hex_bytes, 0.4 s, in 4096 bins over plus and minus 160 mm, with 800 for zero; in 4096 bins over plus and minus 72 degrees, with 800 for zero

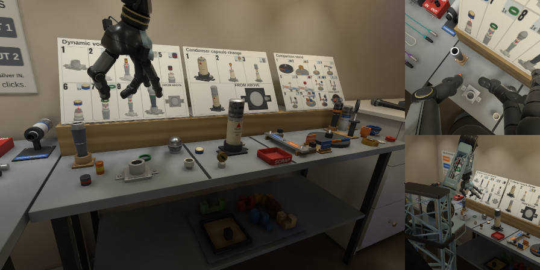R -226 75 549, -39 89 21, 58 6 81, 32, tips 0 -32 174, 30 121 160, 0 23 175, -30 121 160. Camera 293, 1 33 95, 100 -3 0

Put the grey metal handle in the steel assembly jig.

9FC5A4AAE7A27437DAB2E8007C481380081E7E380087382680081E7E3
